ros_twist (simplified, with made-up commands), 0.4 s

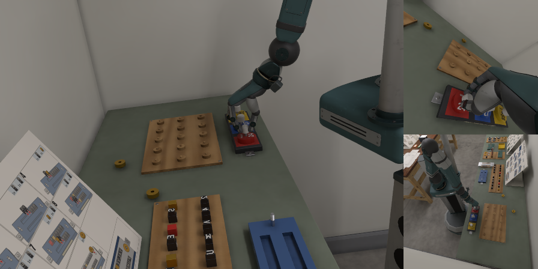R 310 306 57, 0 -1 -100, 66 75 0, 12, tips 15 30 124, 22 56 125, 4 58 125. Base. Camera -568 743 508, 85 -30 -42, -38 -92 -11

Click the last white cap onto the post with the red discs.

twist: {linear: {x: 0.001, y: -0.001, z: -0.028}, angular: {x: 0.01, y: -0.01, z: 0.00}}
gripper: {position: 0.000}
thumb: {thumb_x: -0.001, thumb_y: 0.013, thumb_z: -0.005}
index: {index_x: -0.002, index_y: -0.010, index_z: -0.005}
middle: {middle_x: -0.001, middle_y: -0.004, middle_z: -0.003}
cmd_vel: {linear: {x: 0.000, y: 0.000}, angular: {z: 0.000}}
